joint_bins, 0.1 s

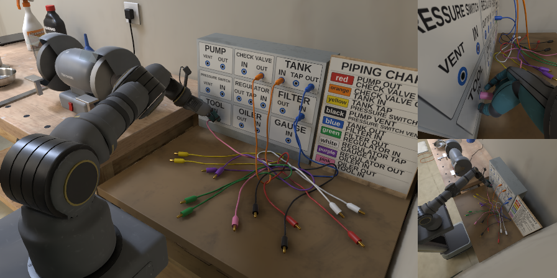R joints -13 80 43 41 85 -80 -5, 670 155 62, 71 -2 -70, -19 -97 -17, 17, tips 6 20 103, 13 62 104, 6 37 58. Torso joints 544. Base. Camera -118 -407 550, 69 51 -51, 59 -81 -1

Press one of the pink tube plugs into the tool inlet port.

131 122 129 137 129 126 131 103 129 127 128 128 127 128 127 128 129 128 128 128 128
